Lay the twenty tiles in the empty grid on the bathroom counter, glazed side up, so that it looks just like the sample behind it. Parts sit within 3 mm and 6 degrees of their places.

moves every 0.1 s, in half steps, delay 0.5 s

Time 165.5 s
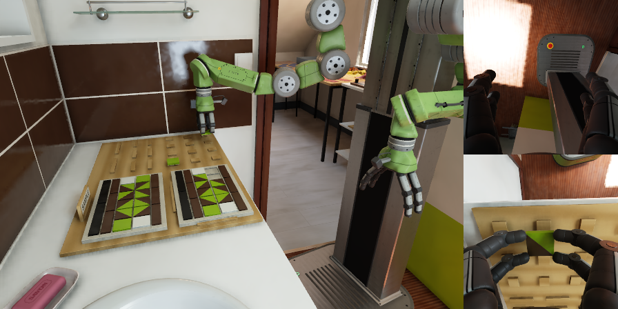C524 R475602521499600499525499403034t518474630i518524630m482524630r482475631e551553520 L609615424500600500458500591126t518574647i518426647m482426647r482574647e678548459

R520498385
R519498387496500500500
R519500387495500502500
R520502385
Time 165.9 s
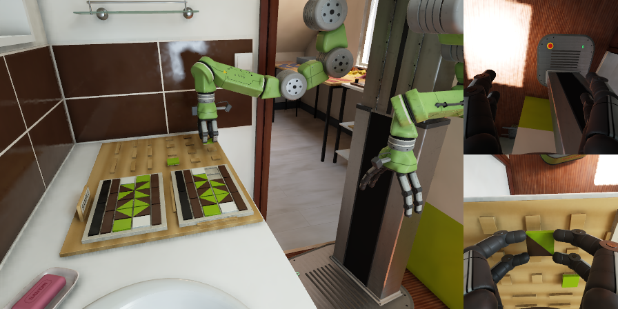C524 R478602496499600498525498403034t518474630i518524630m482524630r482475631e553554514 L609615424500600500458500591126t518574647i518426647m482426647r482574647e678548459

R520506385
R519514400496500500500
R513526423
R509526456
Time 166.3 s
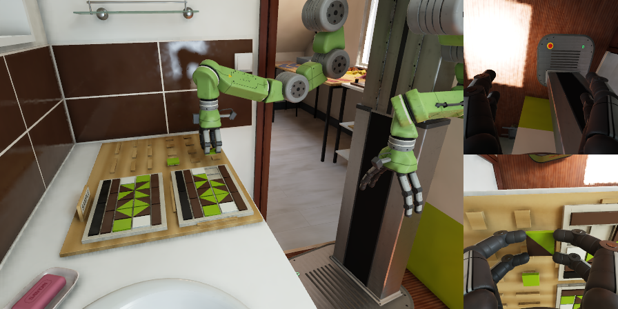C524 R482602472497600496525497403034t518474630i518524630m482524630r482475631e552555507 L609615424500600500458500591126t518574647i518426647m482426647r482574647e678548459

R503514482
R501502498
hold
hold
